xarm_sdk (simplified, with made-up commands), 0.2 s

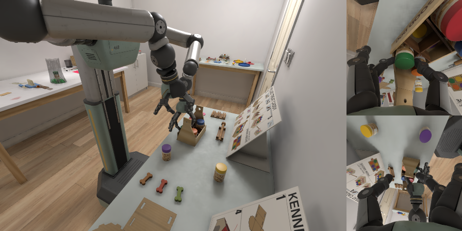R 522 -151 259, 17 30 -94, -97 -10 -20, 52, tips 0 -35 145, 23 102 130, 0 34 146, -23 102 130. L 490 -6 75, 16 -28 -95, 85 52 -1, 38, tips 0 29 145, 23 -78 145, 0 -26 146, -23 -78 145. Base. Camera 732 -660 566, -37 78 -51, 90 44 2
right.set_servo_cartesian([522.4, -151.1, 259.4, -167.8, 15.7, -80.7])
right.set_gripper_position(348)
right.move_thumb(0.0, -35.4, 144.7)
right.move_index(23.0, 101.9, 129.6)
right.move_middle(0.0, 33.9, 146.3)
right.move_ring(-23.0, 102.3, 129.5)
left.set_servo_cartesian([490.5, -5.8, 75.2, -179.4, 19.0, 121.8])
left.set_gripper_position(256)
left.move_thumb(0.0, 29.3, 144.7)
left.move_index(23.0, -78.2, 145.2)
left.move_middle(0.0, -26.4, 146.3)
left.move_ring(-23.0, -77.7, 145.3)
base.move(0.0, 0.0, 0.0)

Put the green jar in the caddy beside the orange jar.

right.set_servo_cartesian([515.7, -155.3, 245.4, -165.7, 12.2, -72.2])
right.set_gripper_position(428)
right.move_thumb(0.0, -42.4, 144.7)
right.move_index(23.0, 101.3, 129.7)
right.move_middle(0.0, 40.9, 146.3)
right.move_ring(-23.0, 102.3, 129.7)
left.set_servo_cartesian([490.6, -5.8, 74.4, -179.3, 18.9, 121.4])
left.set_gripper_position(164)
left.move_thumb(0.0, 30.3, 144.7)
left.move_index(23.0, -78.6, 145.0)
left.move_middle(0.0, -25.4, 146.3)
left.move_ring(-23.0, -77.6, 145.4)
